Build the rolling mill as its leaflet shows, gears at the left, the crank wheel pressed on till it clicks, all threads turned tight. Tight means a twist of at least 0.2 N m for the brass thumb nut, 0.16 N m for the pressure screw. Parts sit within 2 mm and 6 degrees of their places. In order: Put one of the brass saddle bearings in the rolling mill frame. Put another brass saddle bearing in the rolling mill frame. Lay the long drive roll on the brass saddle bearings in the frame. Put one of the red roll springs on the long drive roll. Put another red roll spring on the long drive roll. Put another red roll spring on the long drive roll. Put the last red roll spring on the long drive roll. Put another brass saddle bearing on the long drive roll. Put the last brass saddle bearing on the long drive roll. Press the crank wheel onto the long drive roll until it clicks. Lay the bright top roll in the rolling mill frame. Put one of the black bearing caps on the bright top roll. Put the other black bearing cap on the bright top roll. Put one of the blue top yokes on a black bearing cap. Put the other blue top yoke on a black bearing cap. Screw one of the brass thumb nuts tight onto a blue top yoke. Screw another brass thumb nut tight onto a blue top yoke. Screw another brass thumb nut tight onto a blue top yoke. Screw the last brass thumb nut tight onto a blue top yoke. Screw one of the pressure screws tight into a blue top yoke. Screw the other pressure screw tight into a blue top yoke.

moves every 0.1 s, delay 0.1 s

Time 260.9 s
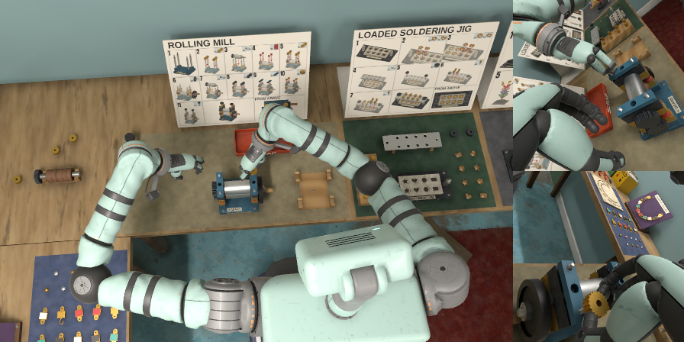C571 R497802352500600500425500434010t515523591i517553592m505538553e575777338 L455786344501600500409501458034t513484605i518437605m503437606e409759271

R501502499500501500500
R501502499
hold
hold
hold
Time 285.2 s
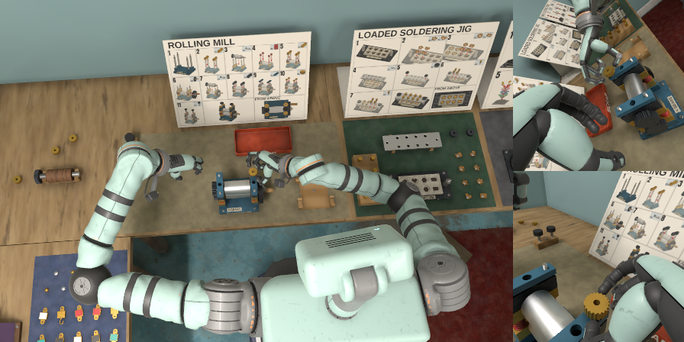C571 R497805351443577471456501590022t510515590i514563592m505537555e601799331 L455786344501600500409501458034t513484605i518437605m503437606e409759270

R501499499500499500500m500500505
R501499500500492500500
R501498500500485500500t501500500
R501498500500482500500t501500500m500501502
R501498500500481500500
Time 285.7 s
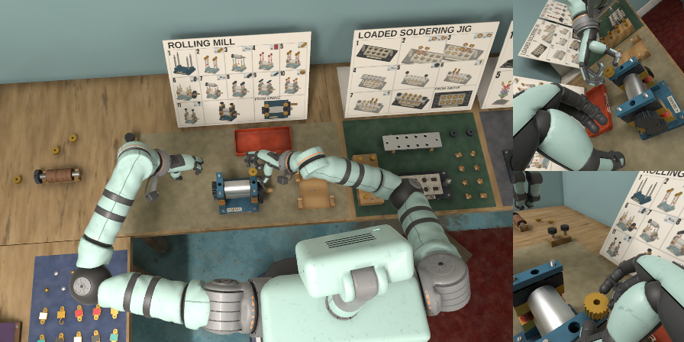C571 R497805351448577463443501582022t513516590i514564592m505536562e602797333 L455786344501600500409501458034t513484605i518437605m503437606e409759270

R500498500500481500500
R500498499500481500500
R501498499500481501500
R501498499500481501500
R500498499500481500500
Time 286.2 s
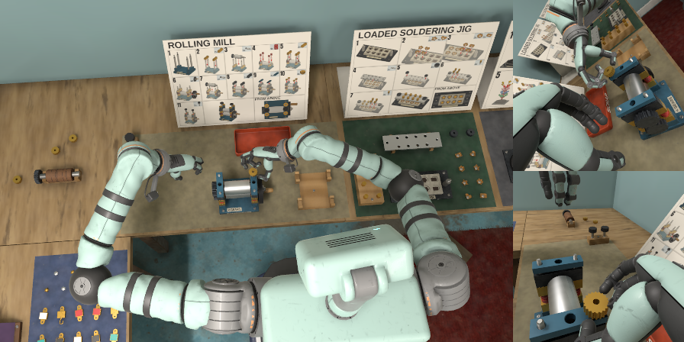C571 R497805351464576446417501556022t514516590i514564592m505537563e601791337 L455786344501600500409501458034t513484605i518437605m503437606e409759270

R500499499500481500500
R500499499500482500500m500499500
R500498499501482500500
R500498499501481500500
R500498498500482500500
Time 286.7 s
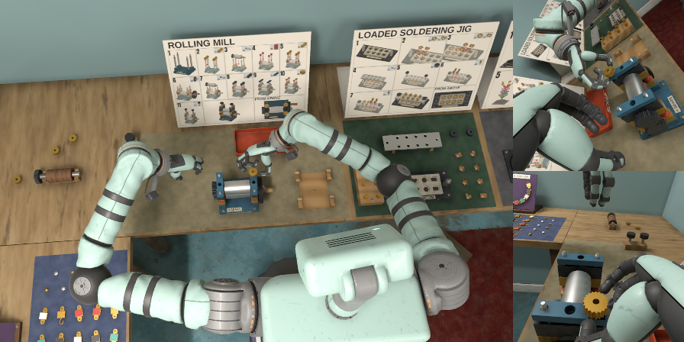C571 R498805350485577437403500523022t514516590i514564592m505536562e591786339 L455786344501600500409501458034t513484605i518437605m503437606e409759270

R501498498500490500500
hold
Rm500501500
Rt500503500i500497500
Rt500505500i500495500
